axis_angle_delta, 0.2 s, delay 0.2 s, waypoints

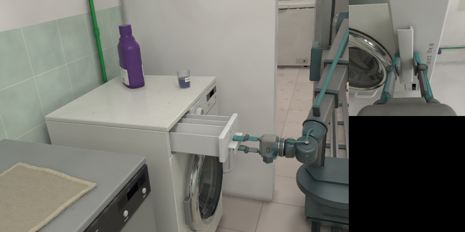R 677 -377 755, 1 -100 1, 0 1 100, 23. Base. Camera 1729 -109 1323, -83 -40 -38, -39 91 -10

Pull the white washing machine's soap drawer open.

position: 0.0 0.4 0.0; rotation: 0.89 0.32 0.32 0.5; gripper: 5.4
